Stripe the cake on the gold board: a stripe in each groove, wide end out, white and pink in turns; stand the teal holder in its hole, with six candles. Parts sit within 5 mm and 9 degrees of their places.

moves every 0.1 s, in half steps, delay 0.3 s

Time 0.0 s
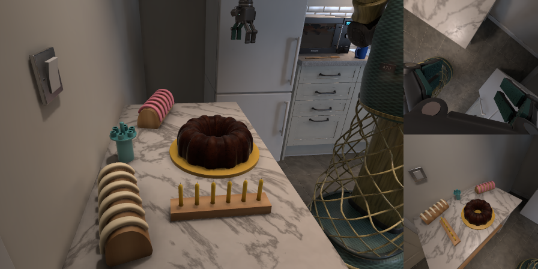C527 R548547579500600499460501592112e632418527

hold
B503500501
B511500502
B522500504
B533500506
B543500508
B551500509
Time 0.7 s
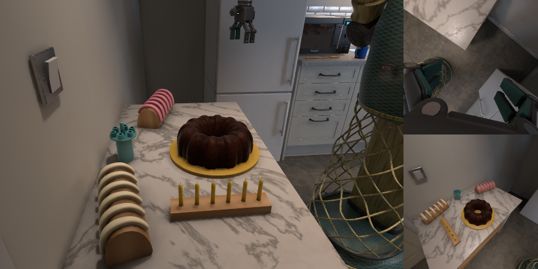C527 R544546576500600499459501591112e628418524

R499500498 B557501511
B562501512
B564501511
B564501511
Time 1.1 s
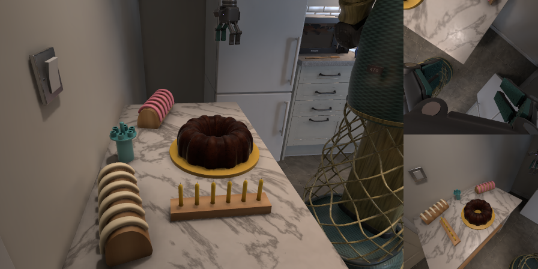C527 R523546562500600499456501590112e608418512

B562501510
B559500509
B553500509
B545500510
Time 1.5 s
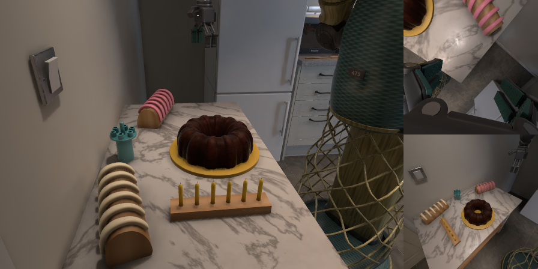C527 R496547542501600499453501588112e583418496

B535500508
B525500505
B515500503
hold
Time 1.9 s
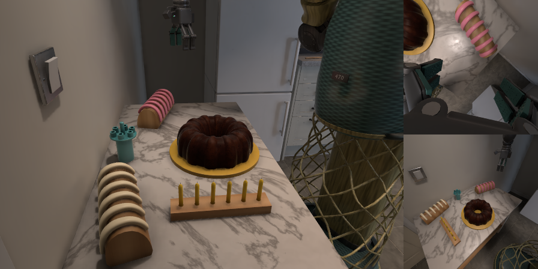C527 R479547529501600500451501587112e569418487

hold
hold
hold
hold
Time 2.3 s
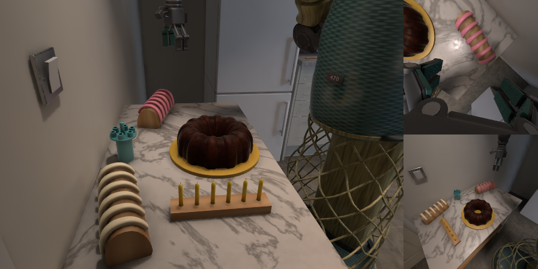C527 R474547525501600499451501587112e562418482

hold
hold
R495494491500504500460
R486490477500512500460
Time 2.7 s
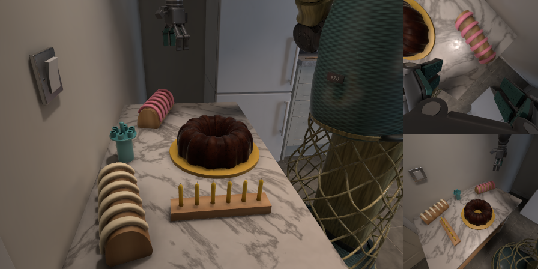C527 R474547525501600499451501587112e563418482

R472490455500524500460
R456492432500534500460
R444496415500544500460e485532454
R437506407501550502468e479524475
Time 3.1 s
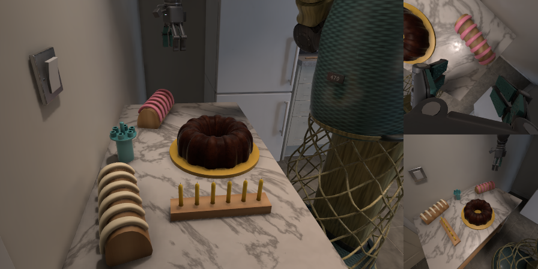C527 R471545521500600499460501591073e562420477

R438528411501548502500e466520494
R445552417500542500500e453524503
R458580436498534501500e444530504
R470600455499524503500
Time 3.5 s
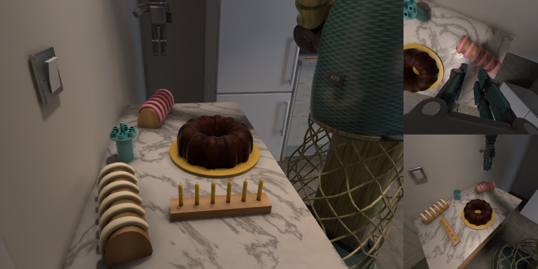C527 R458547502500600500494500600026e557427470

R484600476499512503500
R494588489498506501500
R499564496
R500538500
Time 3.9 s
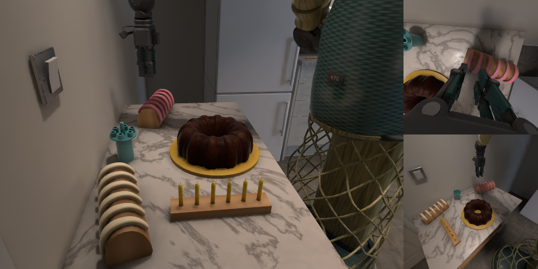C527 R451567491500600501513499599026e545436468

R502516499
hold
hold
hold
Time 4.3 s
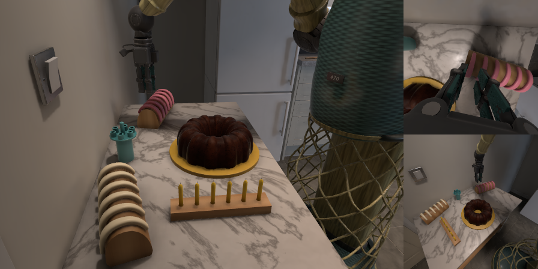C527 R450576490500600500514500599026e540439469

R501514502
R502530499500502500500
R502544499e480522492
R500550500
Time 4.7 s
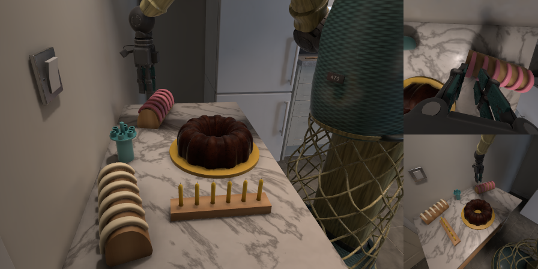C527 R450578491500600500514500599026e539440469

R500546500
R500536500
R502522499
R502514499501500502488
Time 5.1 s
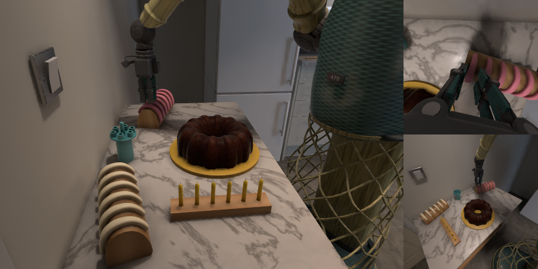C527 R451588490501600500515500599026e534445468

hold
hold
hold
R500496500
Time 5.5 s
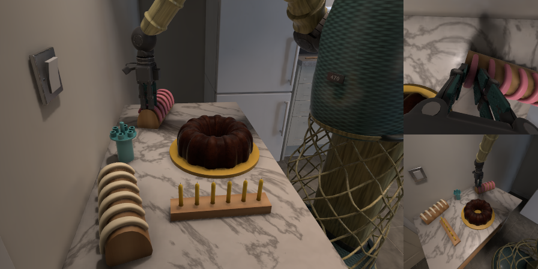C527 R451592491500600500515500599018e532446468

R500486500
R502470499
R502442499
R506418498e546466493
R529412486500498500500e566458484
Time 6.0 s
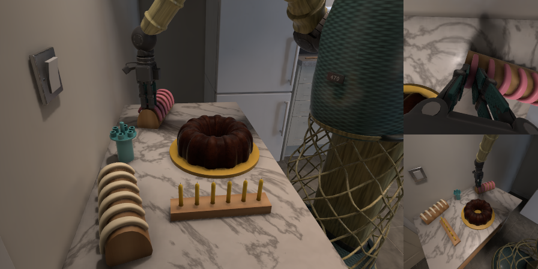C527 R451590491500600500515500599018e534444469

R557424470500496500500e578444499
R585448457502492499500e578434520
R601470449501490497500e576438525
R606486445499490498500e574448519
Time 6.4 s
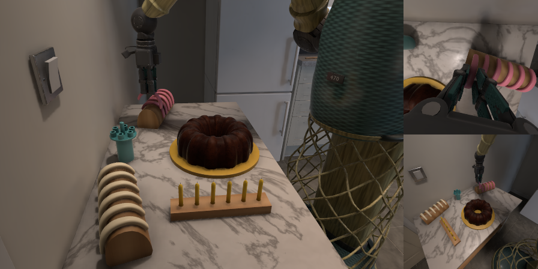C527 R455573488499600500514500599018e548434467

R608494445499490498500e570454519
R609498442499490498500e565456529
R610498444499490498500e562462528
R608500445499490498500e558466527
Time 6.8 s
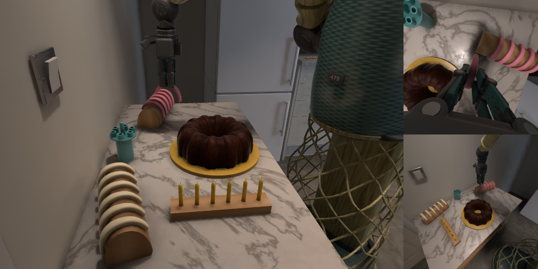C527 R477567477499600500507500600018e565422472

R607502443499490498500e551468532
R609504442499488498500e543472534
R609504442499488498500e541476528
R608508445497490499500e534480526
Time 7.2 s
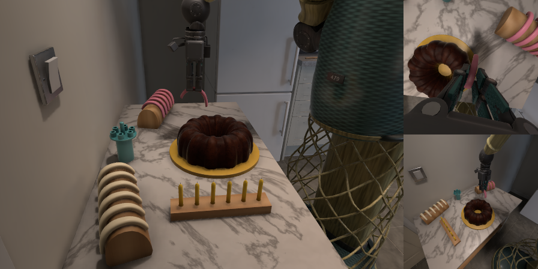C527 R500566464499600501499499600018e579415477

R604514446497490499500e520486523
R582530456499492496500e493496511
R555546469499494496500e475510489
R526546483e469516483
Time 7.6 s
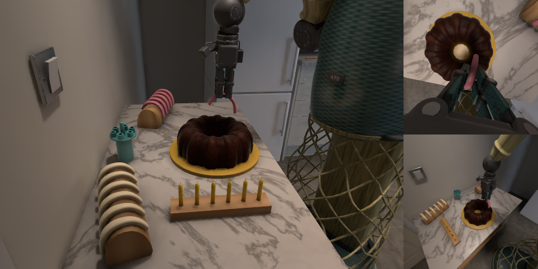C527 R524568452499600500491499600018e588410481

R509536495e470514485
R502516499e481506494
Re493502498
hold
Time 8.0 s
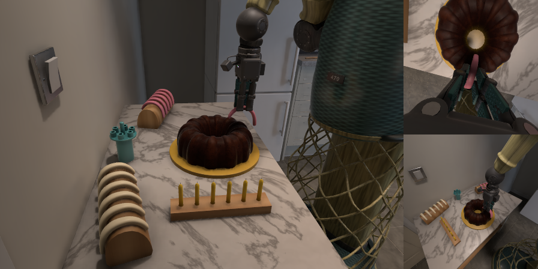C527 R534576446500600500487500599018e583413478

hold
hold
R500500500
R499510498
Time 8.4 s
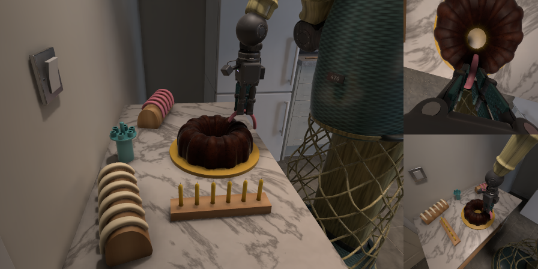C527 R534577447500600500487500599018e582413478

R497528492
R495538491500502500500
R494538494
R495530497
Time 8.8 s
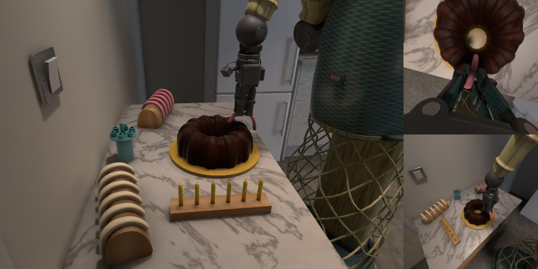C527 R534580446500600500487500599018e579415476

R498518501
R498510501500500500510
R500504500500500500505
R500504500
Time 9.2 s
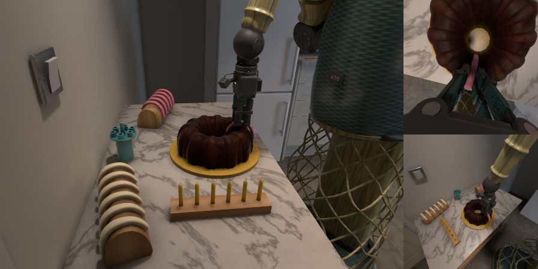C527 R533587445500600500488500599018e574419471

hold
hold
R500498500500500500496
hold
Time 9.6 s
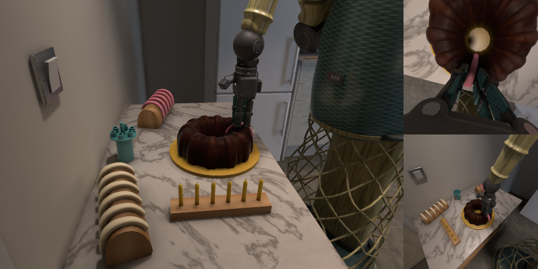C527 R533587445500600500488500599023e573419471

hold
R500500500500500500495
R502498499
hold
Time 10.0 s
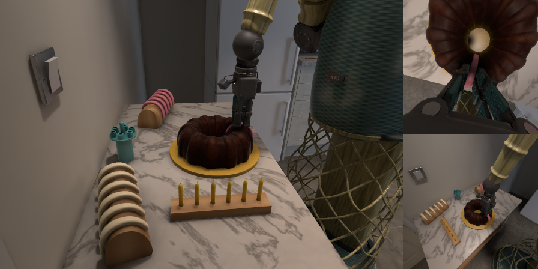C527 R533587445500600500488500599019e573419472

hold
R500500500500500500505
hold
hold
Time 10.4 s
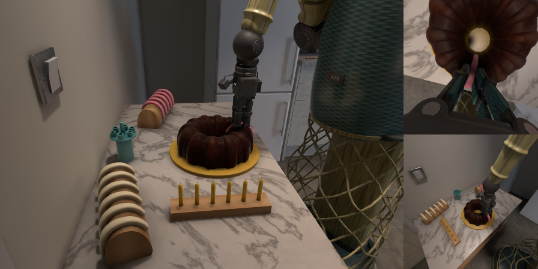C527 R533587445500600500488500599017e573419472

hold
R500496500
R500484500
R497470497
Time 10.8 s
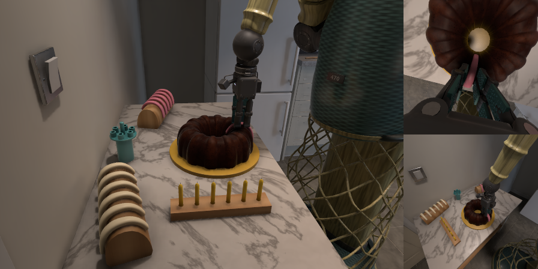C527 R533587445500600500488500599022e573419472

R484452489
R465444476501498502504
R437454458501494502500
R415472442501492502500e473514488
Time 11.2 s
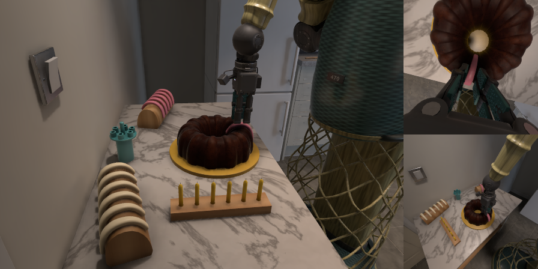C527 R531581444500600500488500599022e578416475

R404484435499492504500e446522491
R402490434499492504500e442528486
R402492436499492504500
R404494435499494504500
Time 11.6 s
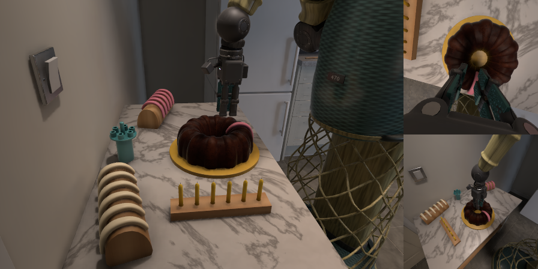C527 R514573433498600500483500599026e573418474

R406498433497492505500
R404500433497492505500
R404502435497492505500
R404502435497492505500
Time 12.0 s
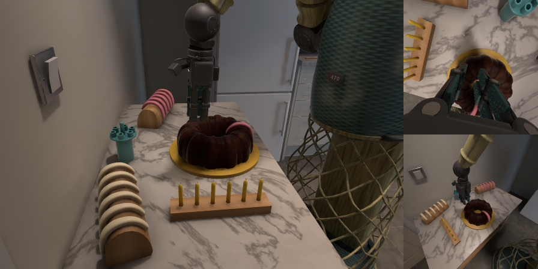C527 R493572418496600499477500597026e561426468

R404506433497492505500
R404508433497492505500
R406514434497492505500
R411520437497494505500
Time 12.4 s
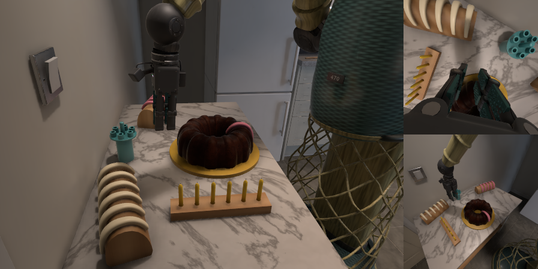C527 R471573404494600498472500596026e549438462

R423528446497494505500
R440532459
R467532477499498503500
R490526491499498503500
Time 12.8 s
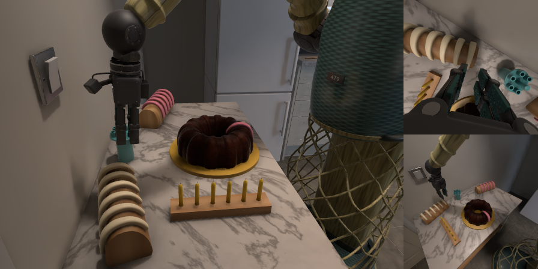C527 R451577391492600497467500594026e536453455

R501512497
R502502499
hold
hold
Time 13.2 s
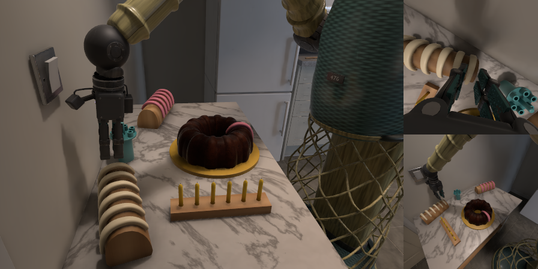C527 R447582388491600497465500594026e533460453

R500516500
R500532500
R500538500
R500532500
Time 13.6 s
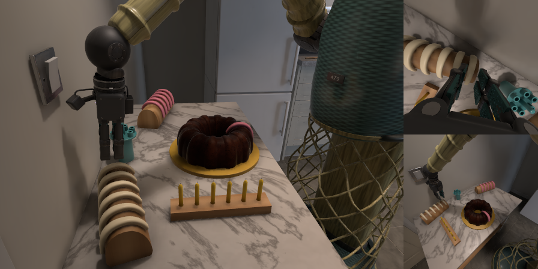C527 R447583388490599497465500594026e532460453

R500520500
R502512499500502500487
hold
R500502500
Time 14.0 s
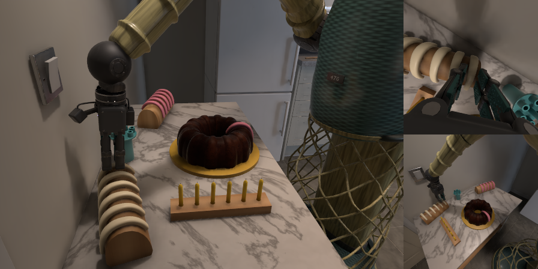C527 R447590388490599497465500594026e531464451

hold
hold
hold
hold
hold
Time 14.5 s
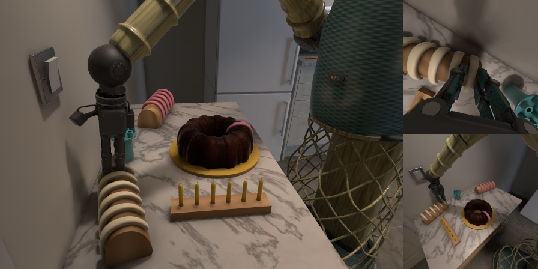C527 R447591388490599497466500594026e531465451

R502498499
R503486501
R501470502
R500442500
R503416501500498500500
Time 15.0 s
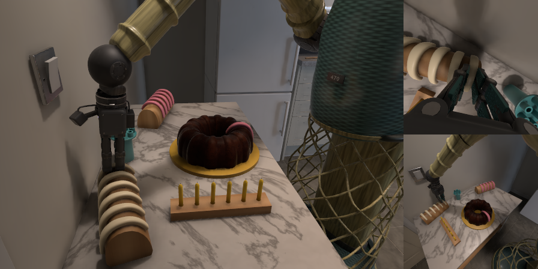C527 R447591388491599497466500594017e531464451

R513398506500490500500
R528396516500478500500
R554420530500456500500
R578450543502436499500
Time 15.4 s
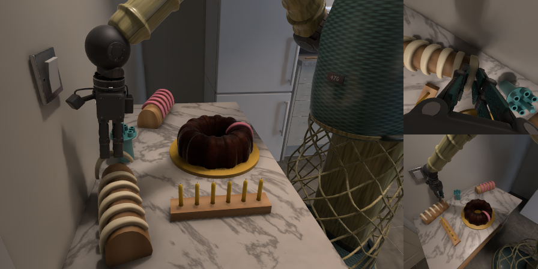C527 R447577389490599497465500594017e535454456

R588472549501428497500
R591482550501428497500
R591490550501428497500
R592494547501426497500
